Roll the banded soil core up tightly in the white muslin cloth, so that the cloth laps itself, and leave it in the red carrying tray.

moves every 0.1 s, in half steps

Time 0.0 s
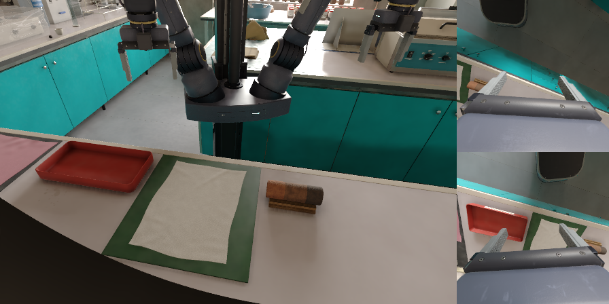C538 R452568416500600500599500516110e438499492 L615557433500600500599500516110e596499509

R500498502 L500498502
B503500495
B512501482
R498500500 L498500500 B525502465
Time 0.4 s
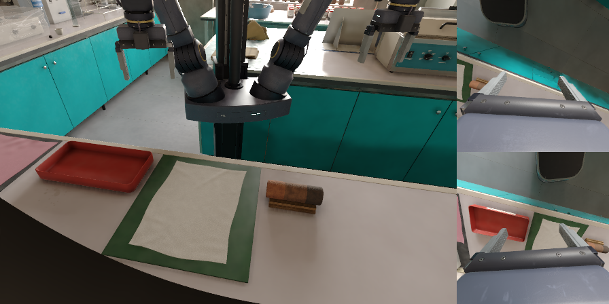C538 R449567416500600500599500513110e437499492 L612557428500600500599500513110e596499506

L499502496 B536503449
B543503438
B546503432
B546502432
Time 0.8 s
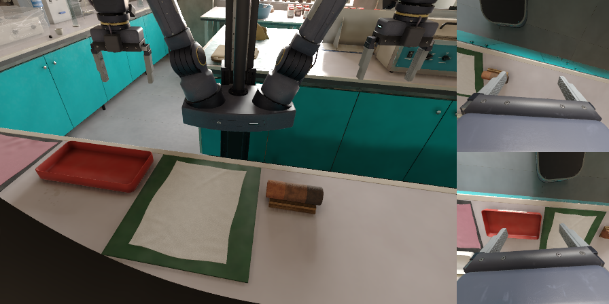C538 R435568411500600500600500495110e437499489 L597557394500600500600500495110e595499477

B544502436
B535502449
B525502463
B512501482
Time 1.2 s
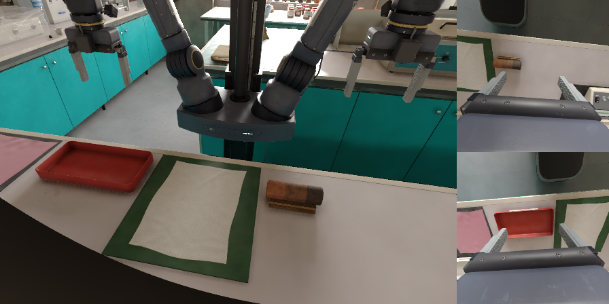C538 R423568409500600500598500482110e435499487 L582558371500600501598500481110e590499450

hold
hold
hold
hold
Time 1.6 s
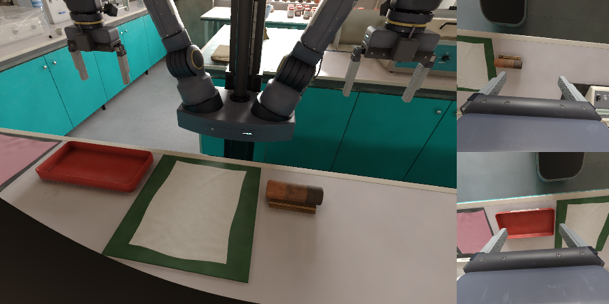C538 R423568410500600500598500481110e435499487 L581557371500600500598500481110e589499449

hold
hold
hold
L493510500500510500500
L483522496500522500495
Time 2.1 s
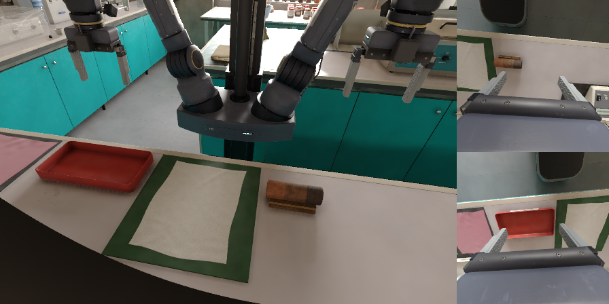C538 R423568410500600500598500481110e435499486 L581558371500600500598500479110e589499448

L472536494500536500500
L465544493500548500491
L460552492500554500500
L457556492500558500495
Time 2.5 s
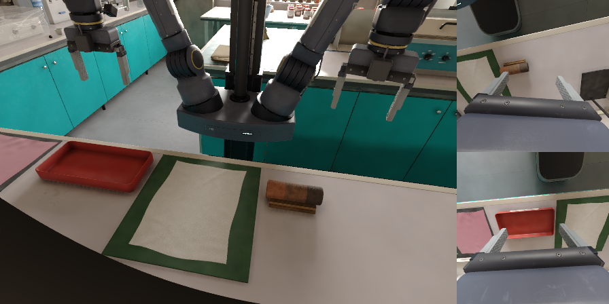C538 R423568410500600500598500481110e435499486 L574567369500600501587500450101e588499445

L457558492498558501500
L457556492498558501496
L457556492498558501500
L456556490500558500496
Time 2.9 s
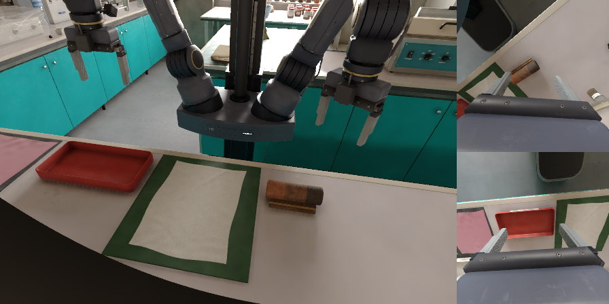C538 R423568410500600500598500481110e435499486 L565579366500600500559500419093e587501439

L457556492500558500500
L459556490500558500496
L457558492498558501500
L456556490498558501497
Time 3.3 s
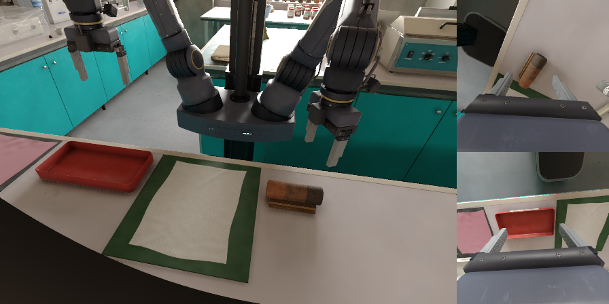C538 R423568410500600500598500481110e435499486 L556591364500600500521500402085e584503431

L460552492500554500500
L465546493500548500500
L475536494498536501500
L483522496498524501500
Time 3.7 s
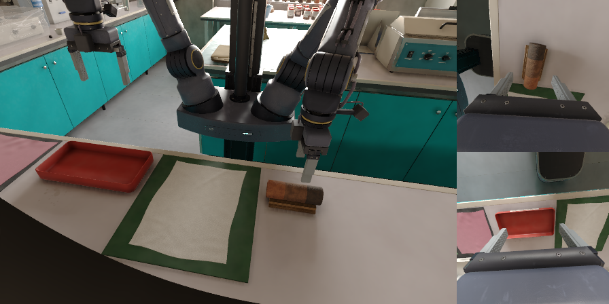C538 R422568410500600500598500481110e435499486 L549601362500600500487500401082e582506424

L490510499500512500500
hold
hold
hold
hold
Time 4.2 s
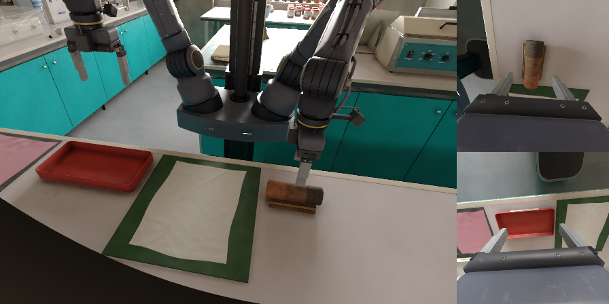C538 R423568410500600500598500481110e435499486 L548602362500600500481500402082e581507422

hold
L502498503
hold
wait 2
L502516503500500500494
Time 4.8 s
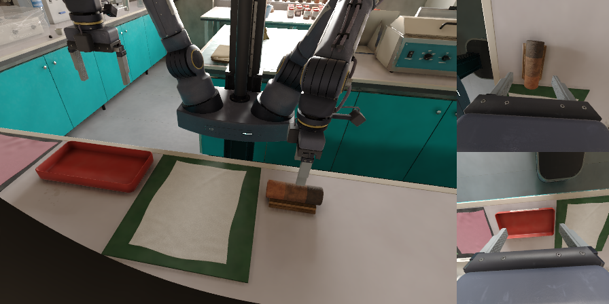C538 R422568410500600500598500481110e435499486 L548602362500600500482500402082e582507423

L503534505500500500489
L503556505
L503568505
L500570504
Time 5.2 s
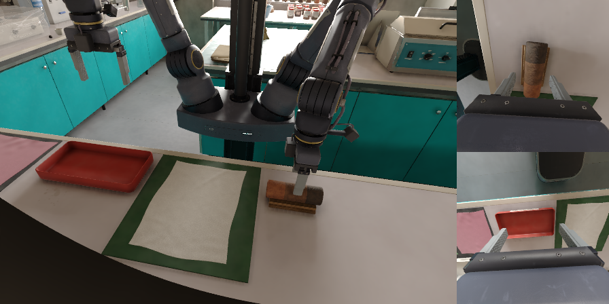C538 R422568410500600500598500481110e435499486 L548615363500600501482501402071e581510418

L500562504
L501542502
L501526502
L501512502
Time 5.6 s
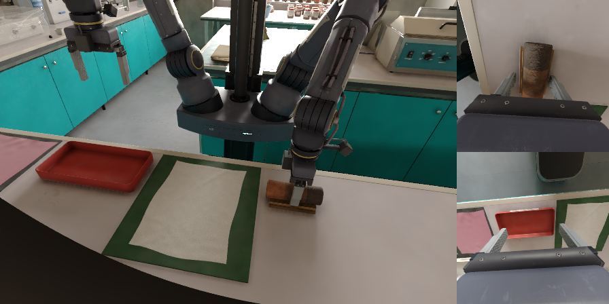C538 R423568410500600500598500481110e435499486 L548623363500600500482500402071e579513413

hold
hold
L501498502498500501460
L501498502498500501460
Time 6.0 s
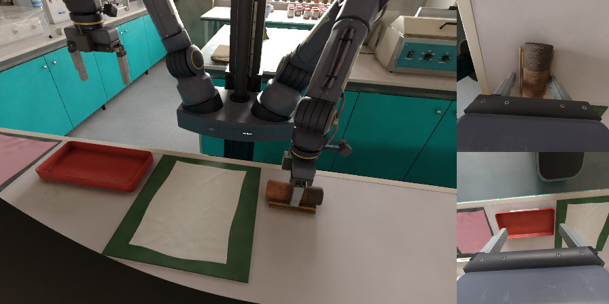C538 R422568410500600500598500481110e435499486 L548623363500600500482500402071e579513413

L501498502500500500460
hold
L498498501500500500460
L500502507502500499460
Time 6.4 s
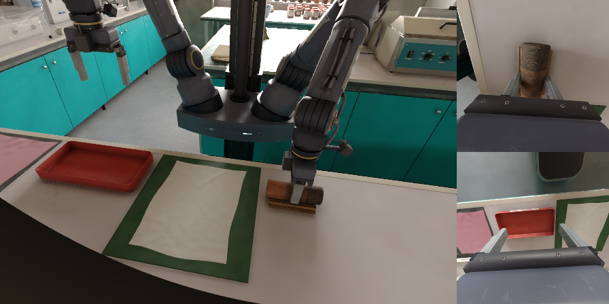C538 R423568409500600500598500481110e435499486 L548623362500600499482499402048e580513413

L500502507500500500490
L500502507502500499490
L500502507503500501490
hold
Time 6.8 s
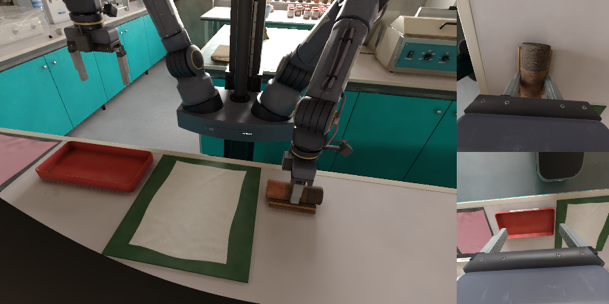C538 R423568410500600500598500481110e435499486 L548623362500600500482500402048e579513413

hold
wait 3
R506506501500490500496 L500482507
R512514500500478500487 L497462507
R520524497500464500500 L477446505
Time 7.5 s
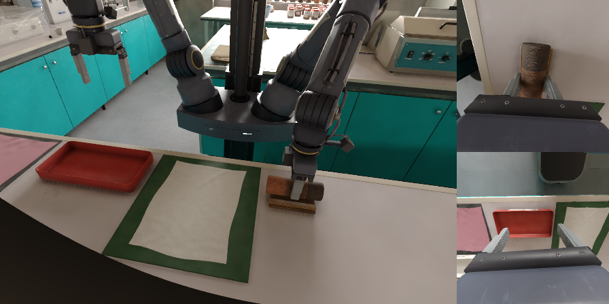C538 R424570409500600500600500492097e435499486 L548618363500600500482500402049e580512415

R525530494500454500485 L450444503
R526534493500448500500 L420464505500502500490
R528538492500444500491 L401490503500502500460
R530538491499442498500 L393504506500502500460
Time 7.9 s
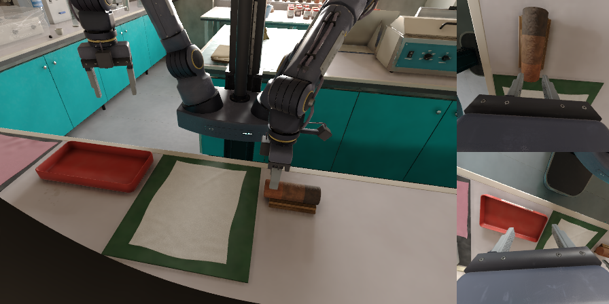C538 R429577408500600501596500529079e434499484 L531613363500600500481500402038e574511415

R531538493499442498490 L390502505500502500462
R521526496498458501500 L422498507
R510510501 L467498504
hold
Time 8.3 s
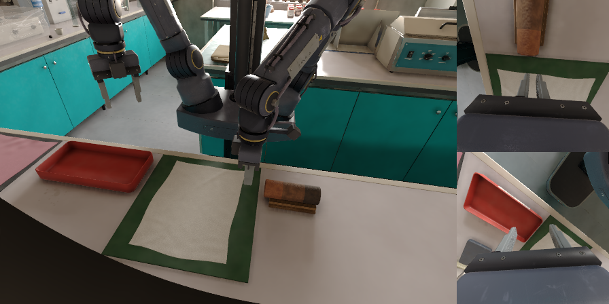C538 R433582406500600500586500551069e433499481 L517613364500600500480500402006e565513411

hold
hold
R501498502500500500500 L519498500500500500540
L539496499500500500540
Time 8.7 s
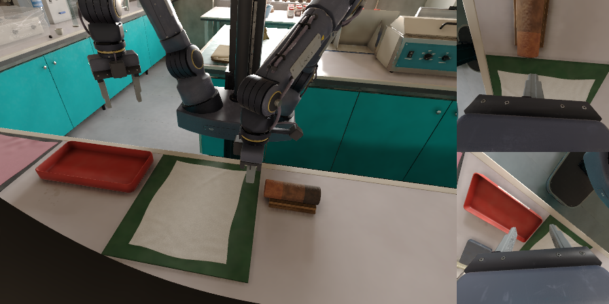C538 R433582406500600500586500551069e433499481 L520613364500600500480500402000e566513411

L567494498500502500540
L583494497500502500540
L597492496500502500540
L594496496500500500540
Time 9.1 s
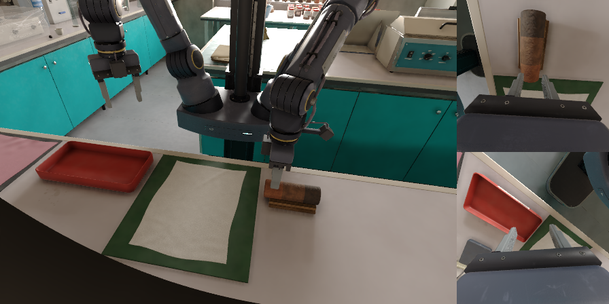C538 R433582406500600500586500551069e433499481 L537611363500600500479500402045e575511415

L578512496499500498533
L554532499
L526544500
L510548501500500500500
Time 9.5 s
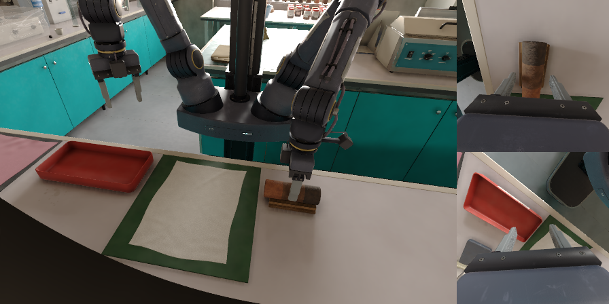C538 R433582406500600500586500551069e433499481 L546618362500600500479500402071e579511415

L501538502
L499524503
L501512502
hold
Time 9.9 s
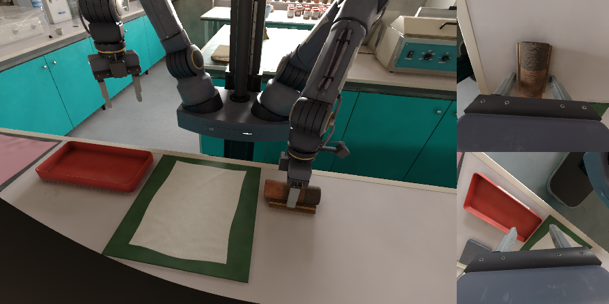C538 R433582406500600500586500551069e433499481 L546623362500600500479500402071e579514412

hold
L499498503500500500460
L499498503500500500460
L501498502500500500460
L501498502498500501460
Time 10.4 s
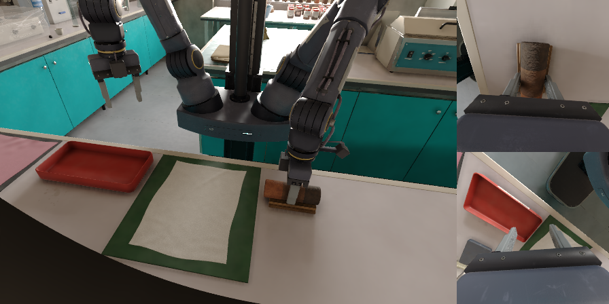C538 R433582406500600500586500551069e433499481 L546623362500600500479500402048e579514412

L501498502498500501460
L500498500500500500490
L500498500500500500490
L500498500500500500490
hold
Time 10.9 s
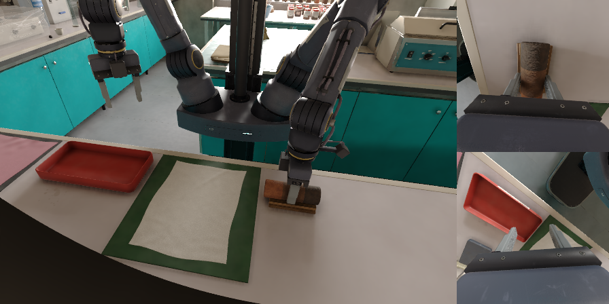C538 R433582406500600500586500551069e433499481 L546623362500600500479500402048e579514412

hold
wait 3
R503504501500494500471 L500480500
R507508500500488500500 L496460500
R512512500500480500500 L476446503
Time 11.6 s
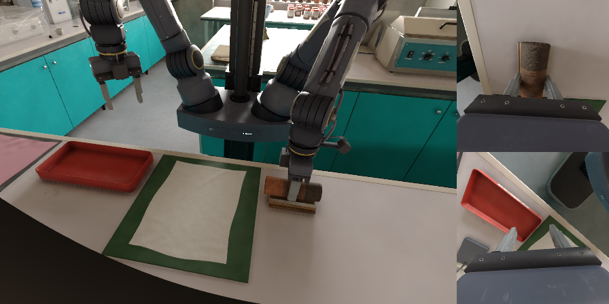C538 R434583406500600500583500555069e433500481 L546619362500600500479500402048e579513414

R513514499500476500500 L453444504
R513518499500472500500 L423462505
R514520496500470500500 L403484507
R514520496500470500500 L394498507
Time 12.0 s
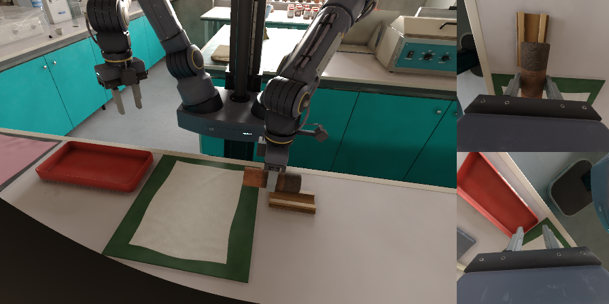C538 R437587405500600501570500571040e432500478 L529613363500600500479500402048e573511414

R515520498500470500500 L394498505
R518518498497470499500 L394498507
R517518497497468499500 L394498507
R517520497500468500500 L394496507
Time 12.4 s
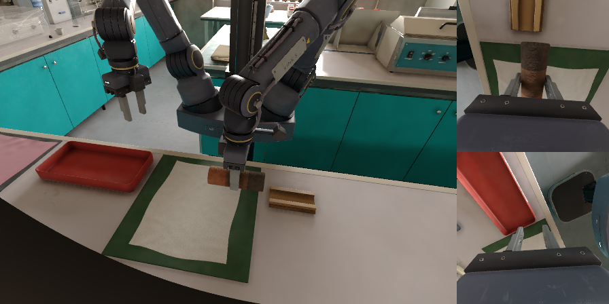C538 R440591404500600500553500585040e431501476 L507613364501600500479500402048e560515409

R515520498500470500500 L394498505
R517518497500470500500 L394504505
R517518497500470500500 L403514507
R517518497500472500500 L438534506
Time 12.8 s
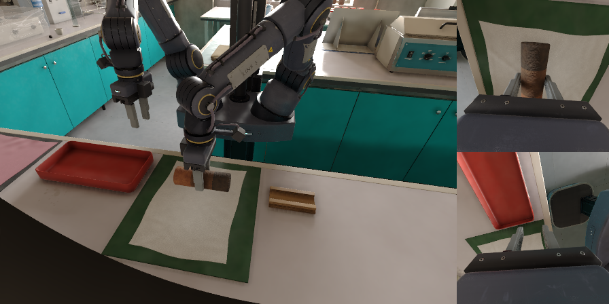C538 R443596403500600500534500594040e430502472 L486616365501600500479500402048e545521406

R513516499500476500500 L476552503
R512510500500480500500 L500546500
R509508499500486500500 L504530500
L503508501
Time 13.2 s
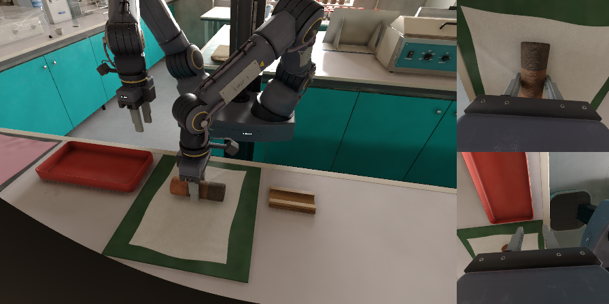C538 R444598402500600500521500598040e429502470 L485625365500600500479500402048e541526403

R504500502
hold
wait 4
R504496502
hold
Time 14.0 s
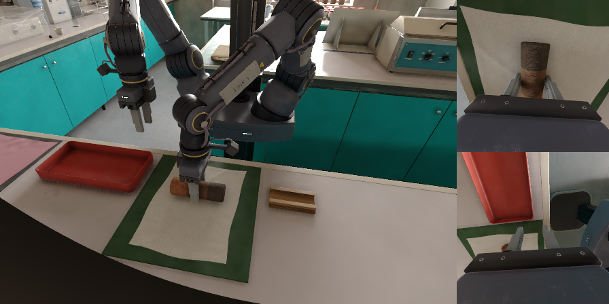C538 R445598403500600500522500598040e429502470 L485625365500600500479500402048e541526403

hold
hold
R509506499500500500497 L501500502500500500517
R518514496 L501496502
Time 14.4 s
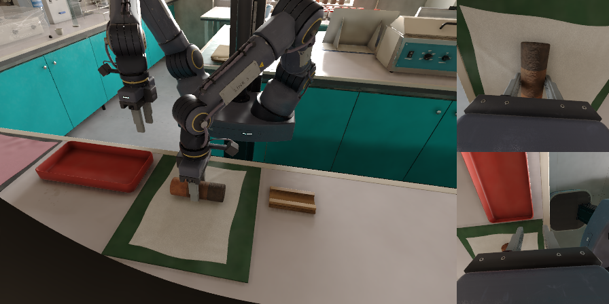C538 R446599402500600500522500598040e429502470 L485625365500600500479500402048e541526403

R531526493 L503478501
R537532491 L504458502498500501515
R543536490498498501493 L509434506
R545538486498498501489 L519428516500500500484
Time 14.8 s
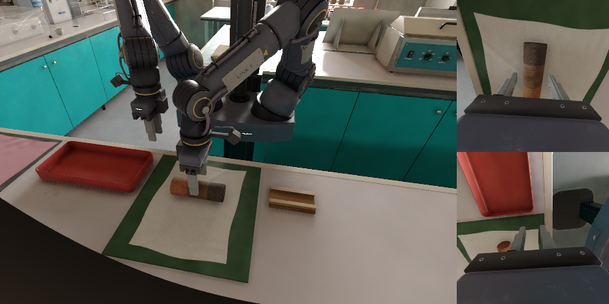C538 R453606400500600500521500598026e429504463 L486615365500600499479499402065e543522405

R545538486 L545450534
R545538486500502500496 L571482553502500499473
R542538488 L588502561
R539540490 L590506564500500500486
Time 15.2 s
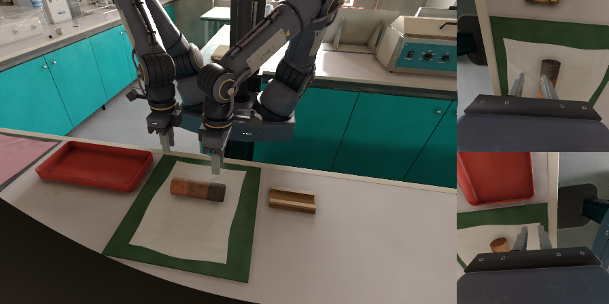C538 R462614397500600500522500598022e430508452 L500611376500600500479500402028e554513412

R531538493 L587512564
R523536495 L578520557
R517532497 L552542538
R513528499 L523558518
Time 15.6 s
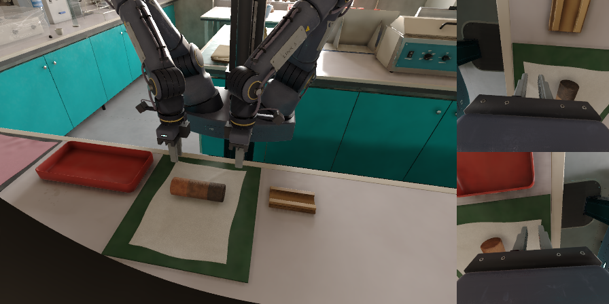C538 R466621395500600500522500598022e432511444 L513618385500600500479500402022e564508418

R509520499 L506554506
R507514500 L501536502
R504506502 L501516502
hold
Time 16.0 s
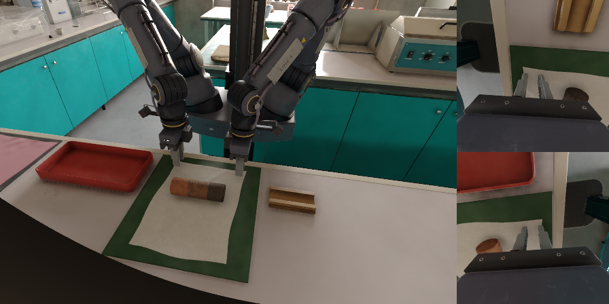C538 R468624395500600500522500598022e433512441 L514625385500600500479500402022e561510415

hold
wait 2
R501500502 L501500502
R502508503 L502508503
R503516505 L501516506
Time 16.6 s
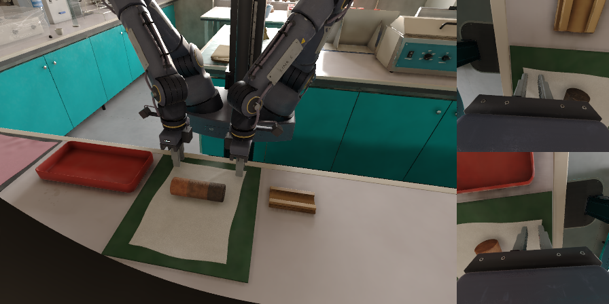C538 R468626395500600500522500598022e433513441 L514626386500600500479500402022e561510414

R503518505 L500518504
R502514503 L501514502
R501510502 L501510502
R500508500500500500495 L501508502500500500496
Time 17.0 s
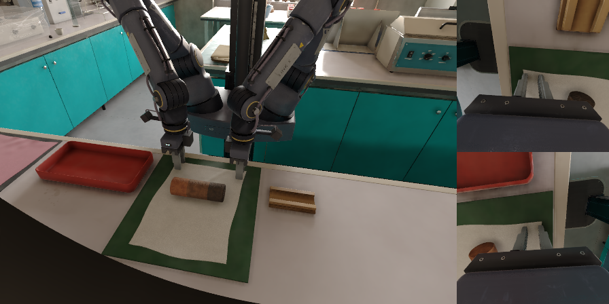C538 R468628396500600500522500598022e433514439 L514628386500600500479500402022e559512413

R500506500 L500508500
R500506496500500500490 L501508497500500500490
R499506494 L500506496
R499504494500500500495 L500504496500500500496
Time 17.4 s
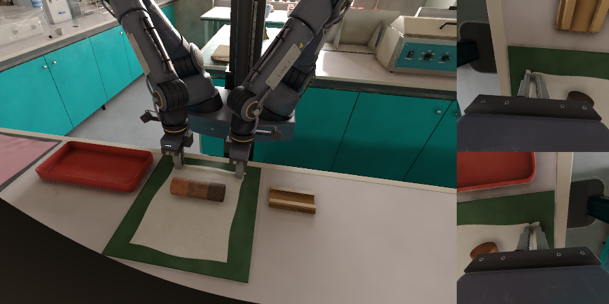C538 R468628395500600500521500598006e433514438 L514628385500600500479500402007e559512412

R499504494 L500504493
R498504497499500498497 L501504494500500500497
R498502497 L500504496
R498502497 L501502497
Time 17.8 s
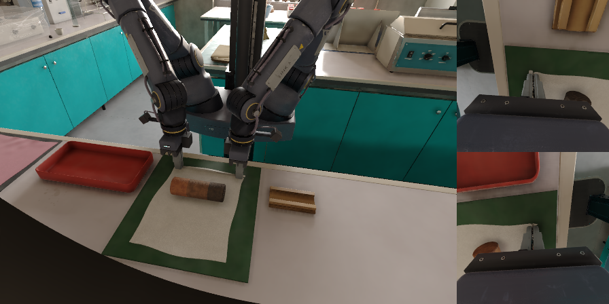C538 R468628394500600500521500598002e433515438 L513628384500600500479500402002e559512412

hold
hold
R501504502 L501504502
hold
hold
R501502502
hold
hold
hold
R501504502 L501502502
hold
hold
R501502502 L500504500
hold
hold
R501504502
hold
hold
hold
R501502502
hold
hold
R501504502 L501502502
hold
L501504502
hold
R501502502
hold
R501504502
hold
hold
hold
hold
R501502502
hold
hold
R501504502
L501502502
hold
L501504502
R501502502
hold
hold
R501504502
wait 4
R501502502
hold
hold
R500488496 L501488497
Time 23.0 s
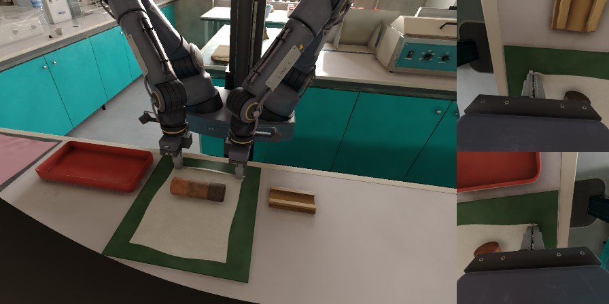C538 R468628393500600500521500598002e433515438 L513628384500600500479500402002e559513412

R498470489 L498470489
R494448480 L496448479
R495436473 L495436473
R492432460 L492430460
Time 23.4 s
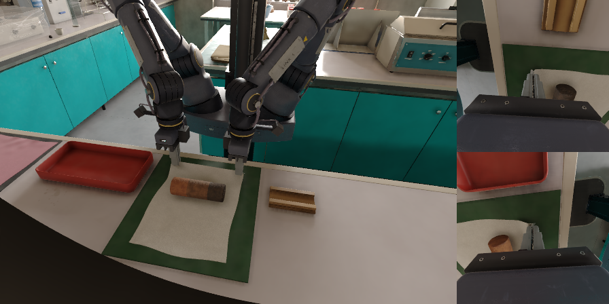C538 R467619389501600500521500598002e432513441 L512619380500600500479500402002e562511414

R489436448 L490434450
R486454436 L488454435
R485474422 L485474422
R484500418 L484500418
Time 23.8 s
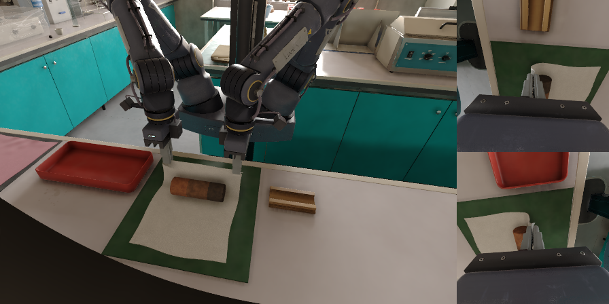C538 R464609376501600500521500598002e432514439 L510609367500600500479500402002e561513412

R483516423 L485516422
R487526442 L487526442
R492528460 L492528460
R495524477 L496524479
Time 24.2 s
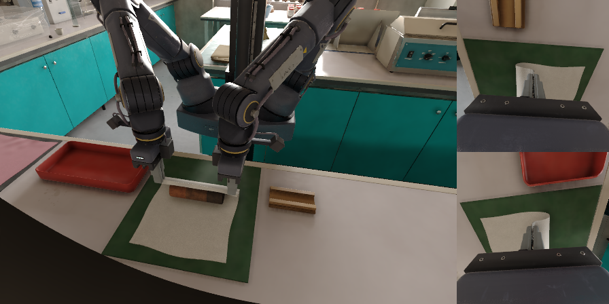C538 R461614363501600500521500598002e433522429 L507614354500600501479501402002e556521404

R497516488498500501522 L499516487498500501522
R500508496 L499508494
R500502500
L501500502
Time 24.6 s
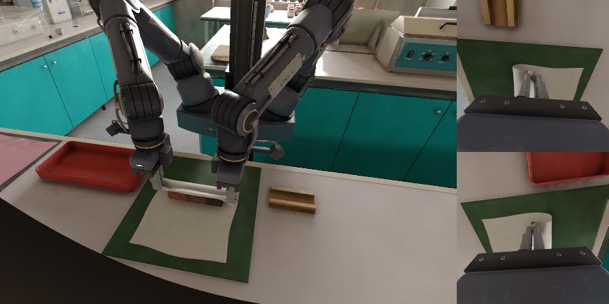C538 R461617361500600500521500598011e434524427 L506616351500600500479500402018e555522402

hold
hold
R501494502500500500508 L501496502500500500505
R501478502 L507480500
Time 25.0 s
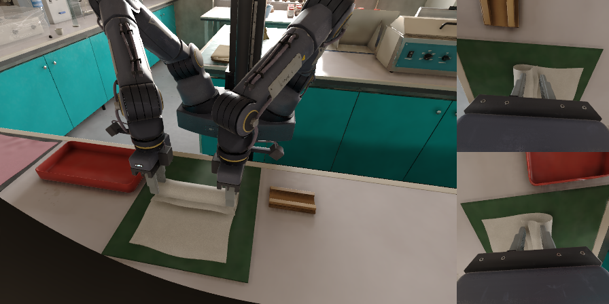C538 R460616361500600500521500598032e434524427 L507616351500600500479500402029e555522402

R507462503498500501507 L514460500500500500508
R526454515494500501500 L533438503
R550462528488500503500 L550428511500500500507
R572476540480500506500 L574432524
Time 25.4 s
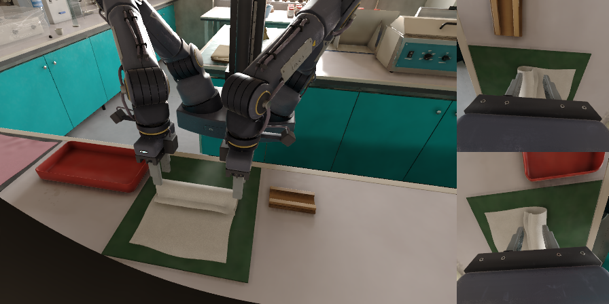C538 R465609364499600495521505598039e436518432 L512605352500600500479500402044e561517407

R586492548477500505500 L588446535500500500508
R591502552475500506500 L594454541
R586506548477500505500 L591454540500500500506
R565522537483498503500 L588456539
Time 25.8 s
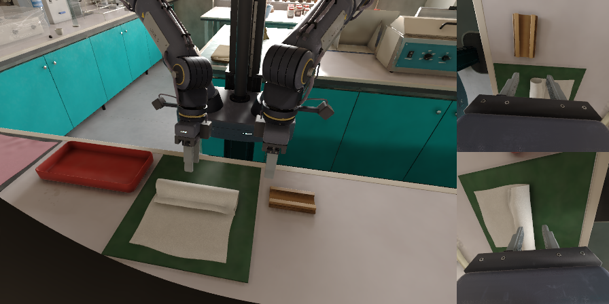C538 R483609373495598479521522595039e444510438 L531595359500600499479499402058e574508419

R534540521491500501500 L578462534
R511548507 L558472525
R502542503 L538480516
R499534503 L521488511
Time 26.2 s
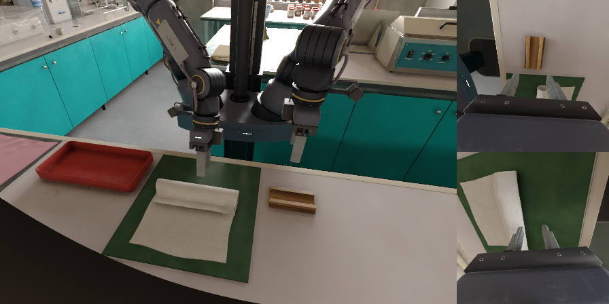C538 R488617376494597475521526594039e449511435 L544589364500600499479499402058e582504428

R499522503e499512484 L506496506502500499503
R498510501
R498504501
L499498503
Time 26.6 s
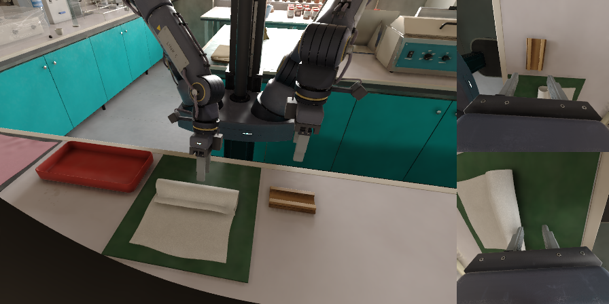C538 R488621375495597475521526594039e449513433 L544589365500600500479500402061e582504428

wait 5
R498498501
hold
hold
hold
R496498490
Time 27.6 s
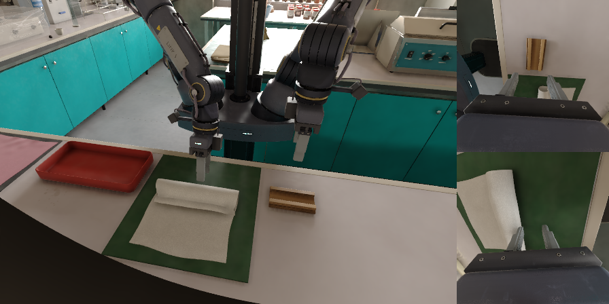C538 R487620375495597475521526594039e449513433 L544589365500600500479500402061e582504428

R494498480
R493496474
R493492474
R493490469
